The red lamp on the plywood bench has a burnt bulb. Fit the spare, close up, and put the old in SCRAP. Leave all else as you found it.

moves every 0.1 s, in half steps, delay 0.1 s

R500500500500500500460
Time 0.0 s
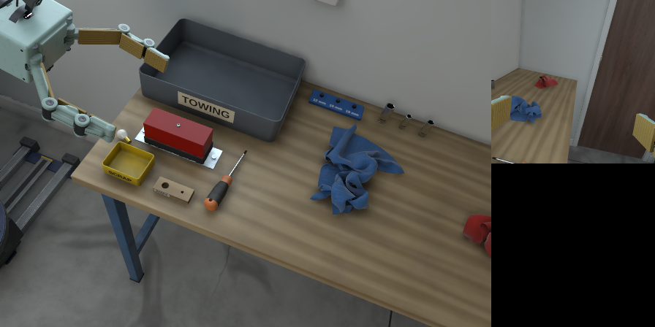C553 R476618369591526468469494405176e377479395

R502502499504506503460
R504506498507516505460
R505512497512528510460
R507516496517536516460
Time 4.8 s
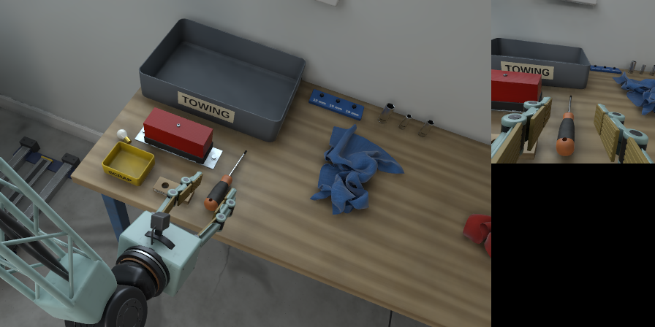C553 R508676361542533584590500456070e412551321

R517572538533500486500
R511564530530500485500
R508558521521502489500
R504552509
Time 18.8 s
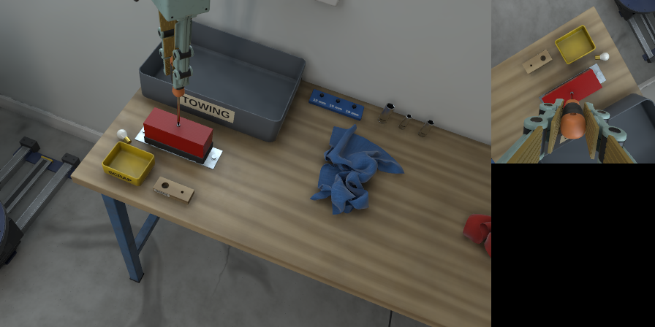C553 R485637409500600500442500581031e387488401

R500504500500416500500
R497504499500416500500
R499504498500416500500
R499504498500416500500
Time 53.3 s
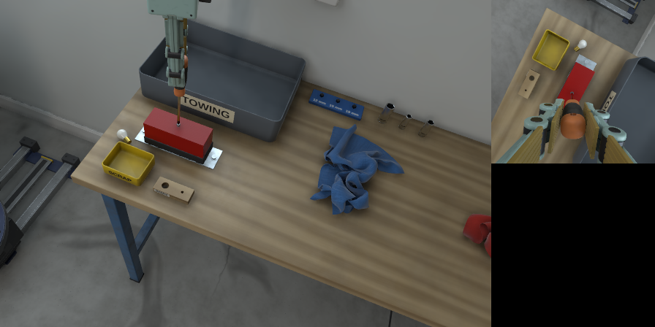C553 R486636409500600500493500600031e387488401

R498504501500416500500
R498504501500416500500
R497504499502416499500
R497504499502416499500
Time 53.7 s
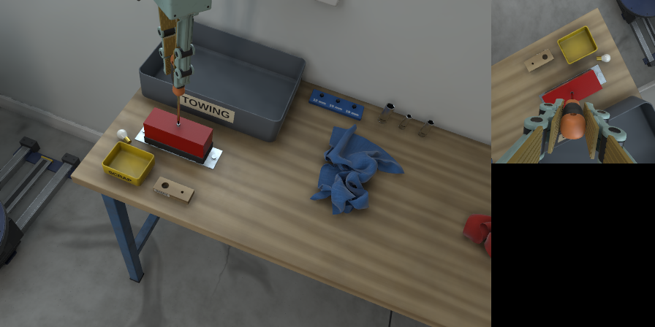C553 R486636409500600499438501579031e387488401

R497504499501416502500
R499504498500416500500
R499504498500416500500
R499504498500416500500
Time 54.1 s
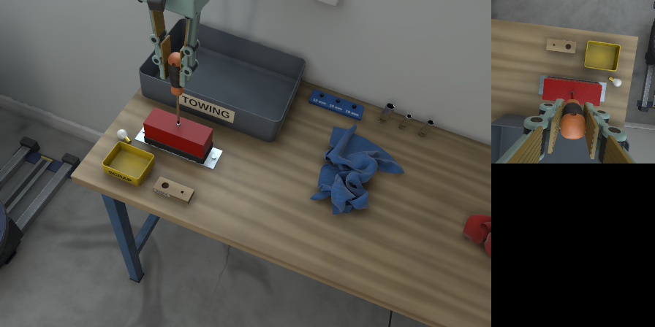C553 R485636409500600500404500529031e386487401

R499504498500416500500
R499504498500416500500
R501504497500416500500
R501504497498416501500
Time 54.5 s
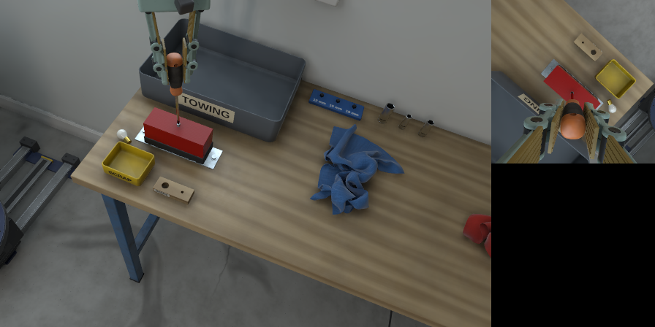C553 R485636408501600500405501470031e386487400

R501504497498416501500
R501504497500416500500
R501504497500432500500
R502504499500464500500
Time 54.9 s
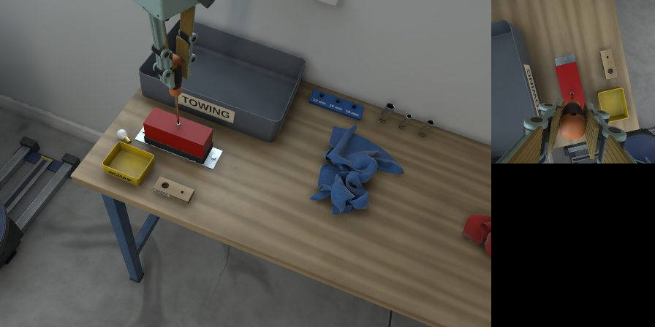C553 R485636408500600500439500421031e386487400

hold
hold
hold
R500498500
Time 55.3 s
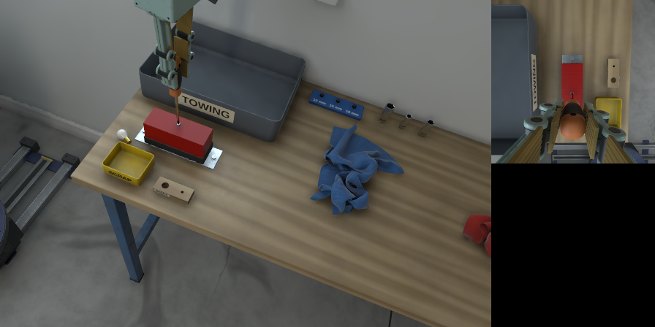C553 R485636407500600500452500412031e386488400

R500488500500502500500
R503474496502510504500
R509462491506524508500
R518462482511542512500
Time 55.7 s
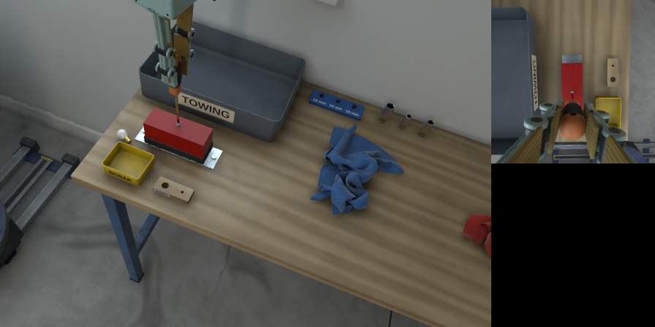C553 R485635407500600500451500413031e386487400

R526468476513556516500
R533480472516566519500
R540490469516570519500
R543502465517574521500
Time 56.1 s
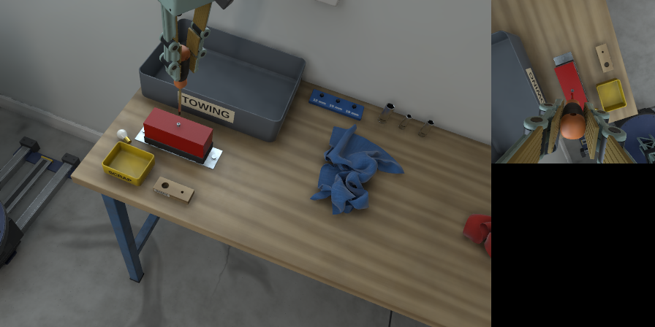C553 R490627403491599510421499438031e391492393

R545508464516578523500
R545514461518578527500
R544516462517578529500
R543518461517576529500
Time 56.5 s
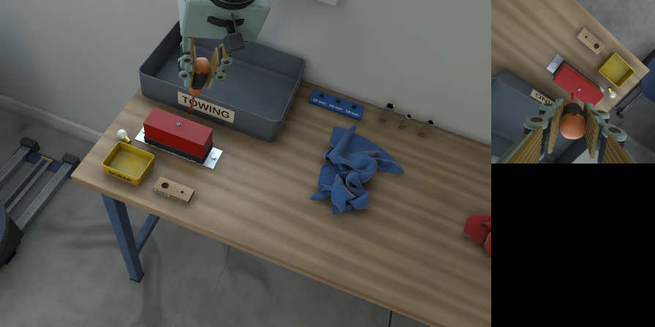C553 R499628396484595527402487488031e403505381

R539518462516576532500
R537520461517576534500
R536522460518574536500
R532524461519572538500
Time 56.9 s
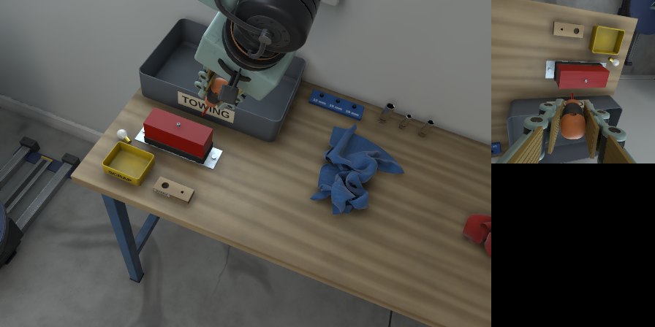C553 R508631388483587546415463537031e412520368

R530526462519572542500
R529528463520570544500
R527530464521568546500
R522530464523566546500
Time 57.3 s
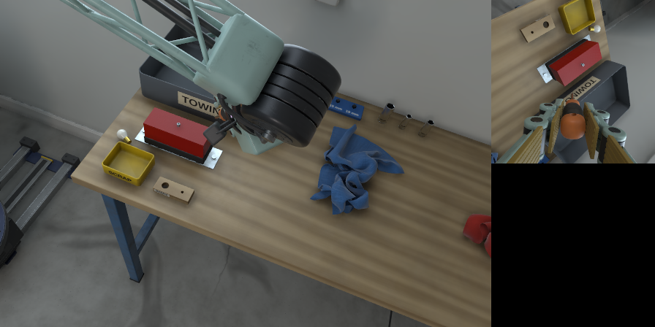C553 R514636380486576563458438566031e417535355

R520532465524566548500
R518534469525564550500
R515536472528560551500
R512540474528556551500
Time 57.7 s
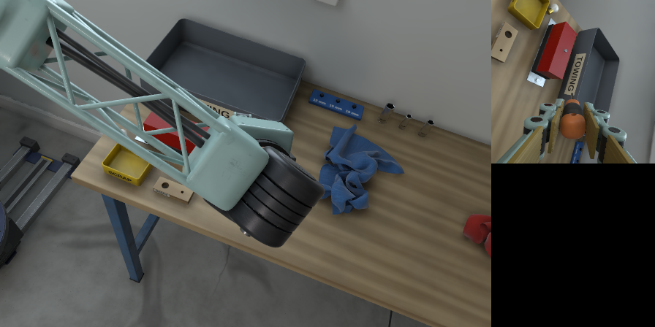C553 R519643373495561579515422561031e419547342

R510542475531554552500
R507544479531550552500
R504548482533548553500
R502554486533544553500
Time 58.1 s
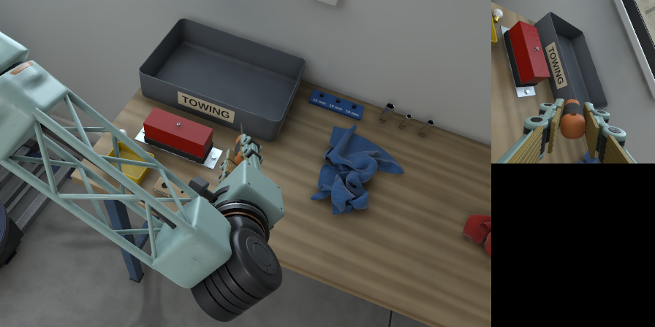C553 R521651368508544590562428530031e419557332

R501558488534542550500
R496564493535538547500
R491570496537534546500
R484584499535532543500
